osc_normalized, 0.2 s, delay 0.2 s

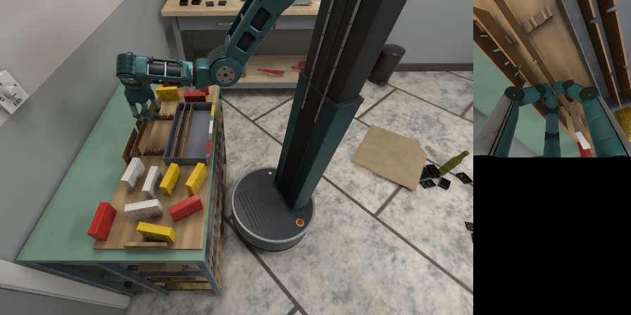R 521 -194 957, 0 0 -100, -14 99 0, 1, tips 0 -7 151, 9 5 152, -7 4 150. Base. Camera 444 517 1505, -22 -58 -78, -93 37 -1

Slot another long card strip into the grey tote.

[-0.272, 0.111, 0.017, 0.016, 0.021, 0.000, 1.00, 0.000, 0.000, 0.000, 0.000, 0.000, 0.000, 0.000, 0.000, 0.000, 0.000, 0.000, 0.000]
